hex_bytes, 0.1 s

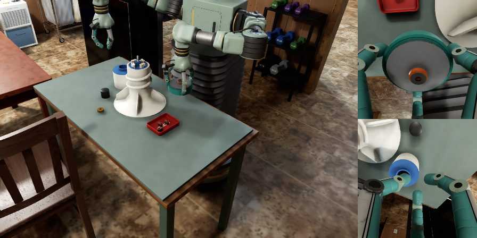R -320 552 1284, 1 100 0, -70 0 71, 27, tips 0 -21 147, 18 11 147, -18 11 147. L 30 653 1106, 0 100 0, -95 0 31, 101, tips 0 59 147, 51 -29 147, -50 -29 147. Base. Camera 1550, 2 61 80, 100 -3 0

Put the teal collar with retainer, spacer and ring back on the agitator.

8108A282D800800800D038008008008008008008008008008058A5734800800800647800800800800800800800800800800800800
